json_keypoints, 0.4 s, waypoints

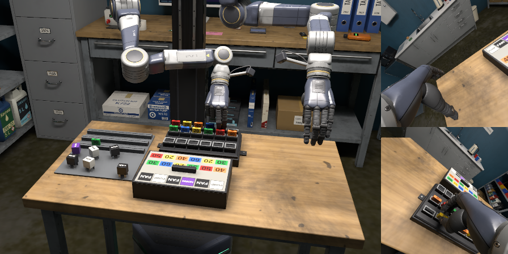R 335 202 951, 5 2 -100, 100 2 5, 1, tips 16 38 123, 24 55 125, 6 54 125, -10 43 56, -22 41 51. L 546 455 1072, 0 -1 -100, -100 -1 0, 96, tips 15 12 123, 21 -106 124, 4 -106 125, -13 -107 122, -28 -104 102. Base. Camera 1526 317 1566, -87 -16 -46, -19 98 0
{"right": {"points": [328.6, 199.6, 1071.3, 324.3, 201.8, 950.9, 345.8, 202.3, 952.0], "thumb": [15.6, 38.1, 122.7], "index": [23.6, 54.7, 125.1], "middle": [6.4, 54.4, 124.5], "ring": [-9.8, 43.2, 56.2], "little": [-21.8, 41.3, 50.7]}, "left": {"points": [546.6, 455.5, 1191.9, 488.4, 453.8, 1072.0, 604.4, 455.4, 1071.8], "thumb": [15.1, 12.0, 123.1], "index": [21.1, -105.7, 124.2], "middle": [4.0, -106.2, 125.3], "ring": [-12.5, -106.9, 121.5], "little": [-28.1, -104.4, 102.2]}, "base": [0.0, 0.0, 0.000]}

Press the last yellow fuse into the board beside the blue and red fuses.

{"right": {"points": [329.5, 199.0, 1059.7, 324.0, 199.4, 939.4, 344.0, 199.9, 940.2], "thumb": [17.6, 54.1, 116.7], "index": [21.7, 46.7, 122.1], "middle": [5.4, 46.4, 120.5], "ring": [-9.9, 42.9, 56.5], "little": [-21.5, 41.3, 50.6]}, "left": {"points": [548.4, 456.0, 1190.9, 489.9, 454.3, 1071.2, 605.9, 456.0, 1070.7]}}
